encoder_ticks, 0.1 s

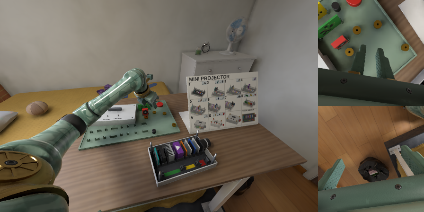R joints 65 85 -35 115 146 -136 47, 401 -442 981, 0 0 -100, -56 83 0, 110. L joints 52 53 -22 105 91 -112 -120, 584 376 921, 48 -3 -88, -5 -100 1, 20. Torso joints 233. Base. Head 35 35. Camera 184 51 1284, 66 47 -58, 58 -81 0
2789,3016,1647,3358,3712,495,2580,110,2644,2653,1798,3248,3086,773,681,20,233,0,0,2048,2452,2450

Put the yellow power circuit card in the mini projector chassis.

2789,3014,1646,3357,3712,494,2581,110,2662,2649,1789,3214,3089,762,706,60,233,0,0,2048,2452,2451
